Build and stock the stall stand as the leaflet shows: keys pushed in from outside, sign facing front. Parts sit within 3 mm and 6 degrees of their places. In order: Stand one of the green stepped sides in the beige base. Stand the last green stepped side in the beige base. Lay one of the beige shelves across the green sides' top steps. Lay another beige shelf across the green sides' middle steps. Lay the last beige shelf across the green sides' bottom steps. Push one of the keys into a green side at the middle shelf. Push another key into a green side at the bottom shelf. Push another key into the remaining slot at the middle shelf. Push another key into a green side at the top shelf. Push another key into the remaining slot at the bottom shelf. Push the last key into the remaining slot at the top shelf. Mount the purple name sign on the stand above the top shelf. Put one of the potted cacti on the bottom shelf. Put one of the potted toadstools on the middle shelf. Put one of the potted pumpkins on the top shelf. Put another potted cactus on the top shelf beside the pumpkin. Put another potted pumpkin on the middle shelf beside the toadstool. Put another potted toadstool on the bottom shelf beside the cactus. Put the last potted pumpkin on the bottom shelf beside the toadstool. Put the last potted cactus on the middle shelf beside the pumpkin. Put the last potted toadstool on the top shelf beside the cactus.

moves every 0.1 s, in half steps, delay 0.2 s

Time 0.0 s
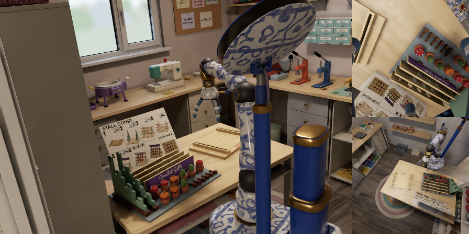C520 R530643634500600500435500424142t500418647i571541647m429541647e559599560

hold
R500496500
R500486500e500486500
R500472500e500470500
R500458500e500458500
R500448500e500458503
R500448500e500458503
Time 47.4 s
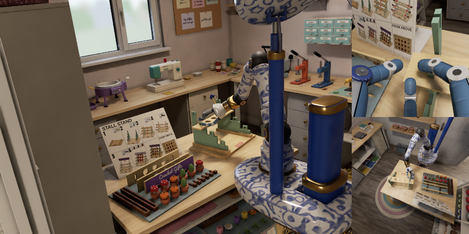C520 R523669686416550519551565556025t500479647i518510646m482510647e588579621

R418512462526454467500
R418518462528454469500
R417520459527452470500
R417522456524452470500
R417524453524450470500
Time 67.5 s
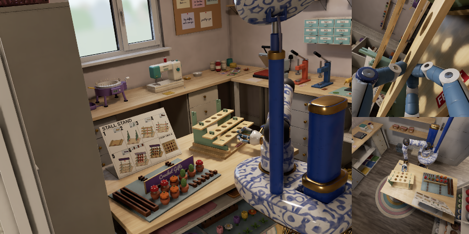C520 R574699691426498567495600497003t500487646i507505644m497506645e626620644

R502522501
R502520501
R502518504
R502514504
R500510503
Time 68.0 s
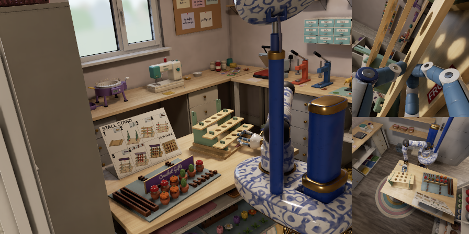C520 R574704691426498567495600497003t500487646i507505644m497506645e626624645

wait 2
Rt500521488i480488485m521485482
R500506503t500507497i493496496m508495495
Rt500499500i501500500m499500500
Rt500499500i501501500m499501500
Rt500499500i501501500m499501500
Rt500499499i501501499m499501499
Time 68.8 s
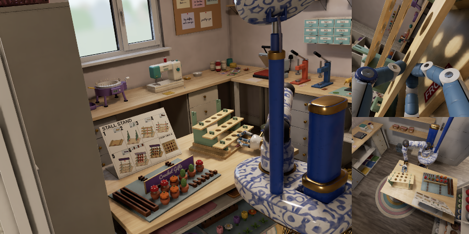C520 R574705691426498567495600497006t500484647i508506644m496506646e626626645

Rt500496499i505503500m494503500
Rt500493499i508504502m488505501
Rt500493499i508504502
Rt500498500i506503502m491503501
R504502501t500501500
R521502484e507494495
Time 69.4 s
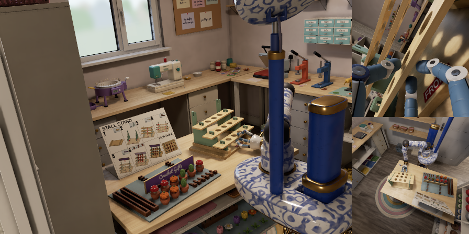C520 R574705691426498567495600497023t500477646i515509645m486510646e626626645

R535500464498498499500m499500500e513486490
R521486455497490485500e496448486
R495472455493480471500t500502500i500499500m501499500
R471462456492472462500t500502499i497498499m504497498
R459460459494468459500t500501500i500499500m501499500
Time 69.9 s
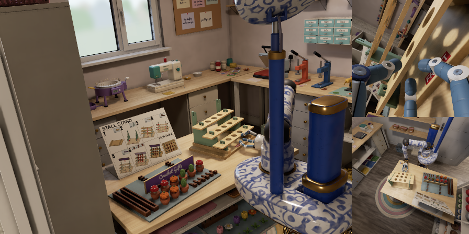C520 R579704684424502565500600496028t500478646i518511646m482511647e627622644

R445460463496466458500t500502499i497498499m503498499
R437462467496464458500t500500501i501501501m498501501
R431464467497464459500t500502499i497499499m503498499
R427466467497462459500t500499501i501501501m498501501
R422466466500462459500
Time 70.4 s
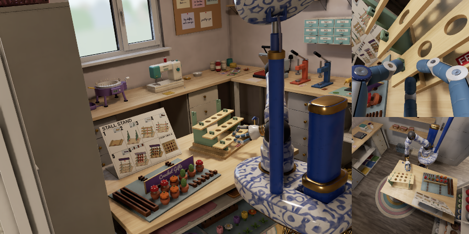C520 R567694673416534542536593496022t500480646i516509646m484509646e610594635

R419468463503462458500t500499501i502501501
R417470456506462458500
R415470449508460458500
R410470440510460459500
R409472431514458460500
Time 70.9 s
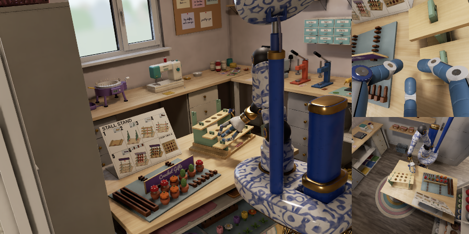C520 R546686661425565516566573515025t500479647i517510647m482510647e591575615

R409476421516458461500
R413480414518458465500
R415484408518456468500
R419488403520456469500
R423492402521456474500
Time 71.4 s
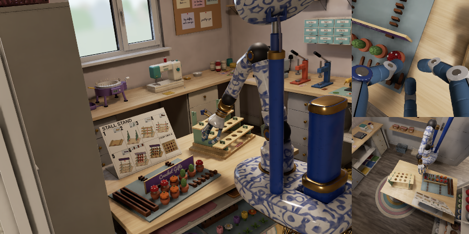C520 R521679639452588502574539555025t500480647i518510647m482510647e581566593

R425496398520456478500
R428498398519456479500
R431502398520458478500
R432504396522460479500
R434506398522462479500
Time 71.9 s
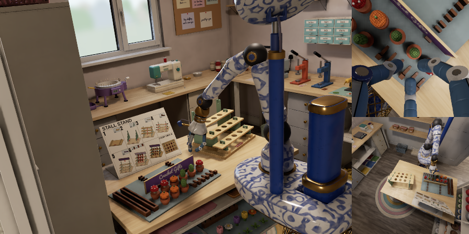C520 R503677614470595504554513583025t500480647i518510647m482510647e575564582

R445510412522468482500
R459514433518476487500
R478510464511486493500
hold
hold
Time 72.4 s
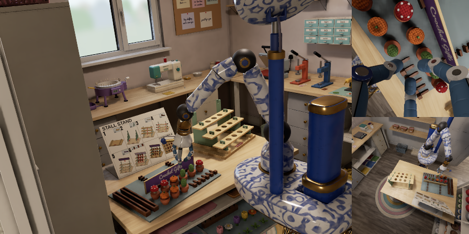C520 R487679588485597517524487596025t500480647i518510647m482510647e562567575

hold
B500499500
B501493500
B501482500
B501469500
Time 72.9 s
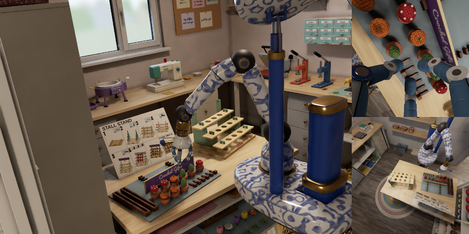C520 R487679588485597517523486596025t500480647i518510647m482510647e561568574

B500458500
B501450500
B501445500
B501443500
B500443500
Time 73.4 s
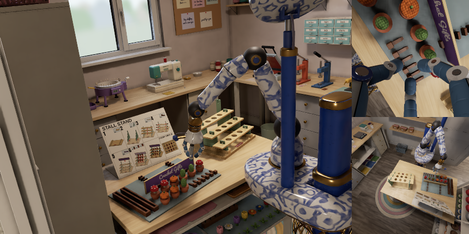C520 R503679599485597518523486596025t500480647i518510647m482510647e576568585

B501447500
B501455500
B500465500
B500477500
B500489500
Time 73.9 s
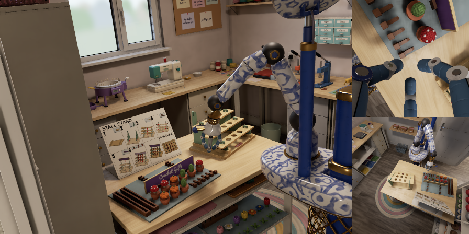C520 R525679616485597517523487596025t500480647i518510647m482510647e599568602

hold
hold
hold
R502502504
hold
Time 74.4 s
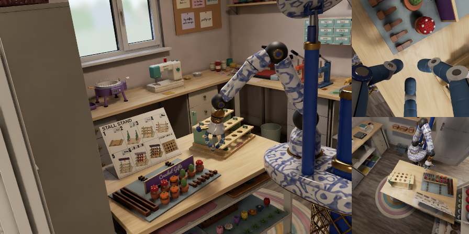C520 R529679618485597517523486596025t500480647i518510647m482510647e604568605

hold
hold
R500532503
R500566503
R500594503
R502606501
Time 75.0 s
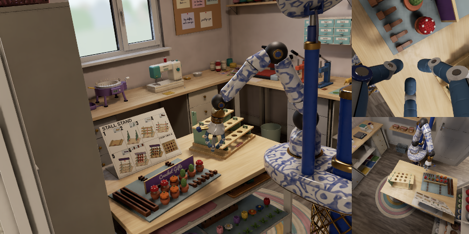C520 R528680618484597517523486596025t500480647i518510647m482510647e602568605

R503596503499500502500
R503574503
R503540503
hold
hold
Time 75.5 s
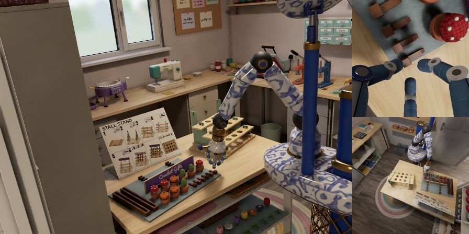C520 R529705617485597517523487596025t500480647i518510647m482510647e587577605

hold
R501516506502506504500
R502532507504512508500
R502534504502510507500
R502528504502506504500t500503500i498499500m503498500
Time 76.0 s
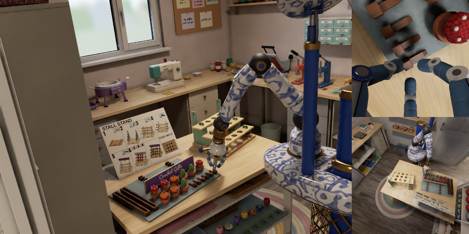C520 R529706617484597517523487596025t500480647i518510647m482510647e585578603

R502518504t500505500i496497500m505497500
R502512504t500505500
Rt500505500i495497500m504498500
Rt500502498i497499498m504498497
Rt500505497i494497496m507495495
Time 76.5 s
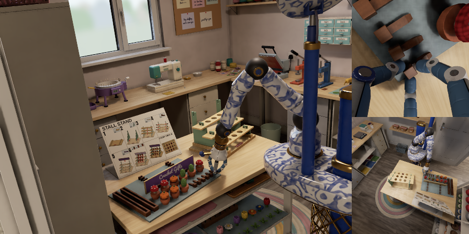C520 R529713618481596520530486594018t500483647i515508647m485509647e581582599

Rt500508495i492495494m510493493
R500498503
R504474508500498500500t500505498i496498498m506495497
R513444518500494497500
R531424541503486493500
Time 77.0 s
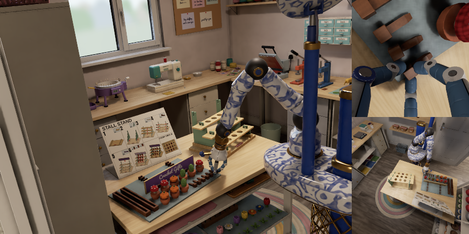C520 R529713618481596520530486594014t500484646i512507645m487508646e581581598

R548418565506478487500m506494497
R555420578504472485500t500506497i495497498m507493496
R560424585503472484500t500507497i494497497m509493495
R561430590500470484500t500508497m509492495
R560436595496470486500
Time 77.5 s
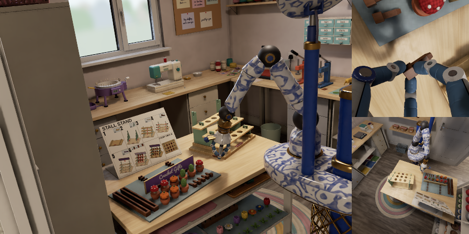C520 R538694629485597521514481597015t500484646i512507645m486508646e599570608

R559444602494468488500
R557450608493464489500t500508496i494496497
R555460614492462491500
R551470618491462492500
R548482619489462494500
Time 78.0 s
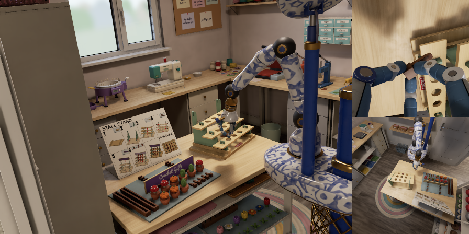C520 R554677653489598515484483597014t500484646i512507645m487508646e616565614

R546490622490462497500
R546498625490460500500
R545504626492458501500
R543508625493458502500
R543512622493460502500
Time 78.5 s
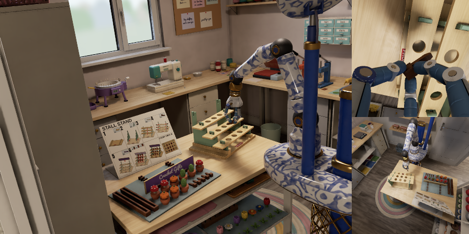C520 R565672680490599503454492588014t500485646i512507645m487508646e616569630

R543516622493458505500
R542518624495456506500
R544518623498456506500
R546522622499454507500i495497497m509491494
R547528620501450508500
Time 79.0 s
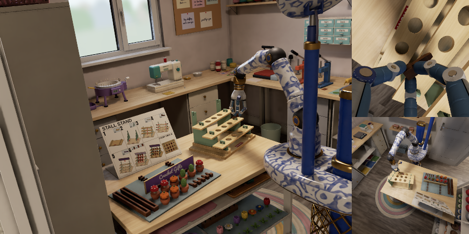C520 R578674715488599490421497561014t500485646i512507645m487508646e618585656

R542534614502450510500
R520542578504462508500
R498546537503478505500
R490530515
Rt500507496i497498499m507492495
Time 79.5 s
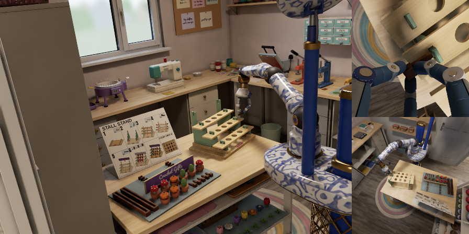C520 R589680740487598484404492526014t500484646i512507645m487508646e621614677

R497504510t500506497i499499500m506493496
hold
R495502509502500501500
R491502514508500506500
R489502517513502513500
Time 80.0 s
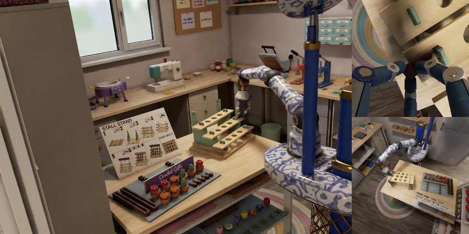C520 R588685742487598484403490520015t500484646i513507645m487508646e620616678

R488506511510502510500t500507497i497498499m506492496
R489508501t500508496i496497498m507491495
R488508498499500502500i495497498m508491495
R490506497
R488504496497500503500t500509496
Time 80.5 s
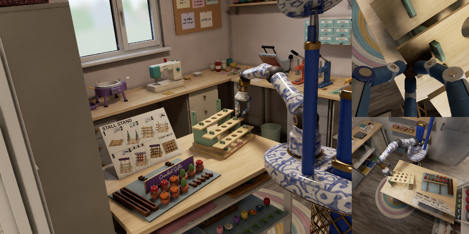C520 R585686743480598491404482520015t500484646i513507646m487508646e623610676

R488504493497500503500t500507497i497498498m507493496
Rt500502499i499499499m502498499
R497504503t500499500i501500500m499500500
Rt500499500i501501500m499501500
Rt500499500i502501500m499501500
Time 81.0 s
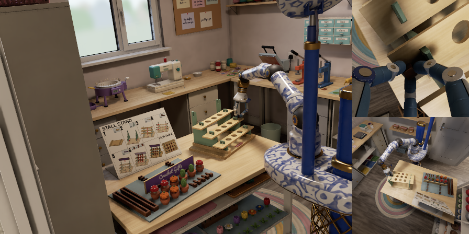C520 R582686740479597490404481520014t500484646i512507645m486508646e622609675

hold
Rt500498499i502501500m498500499
R501504508t500497499i503502500m497501499
R502500510t500497500
R502490510i503502501m498501501
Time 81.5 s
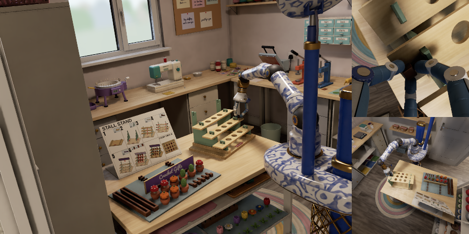C520 R582686740479597489404481520019t500482646i514508645m485509646e622609675

R501480511500500497500i503502501m498501501
R508480525501500486500t500499501
R519486541504500475500t500499501
R525498549505500481500
R526510547i501501500
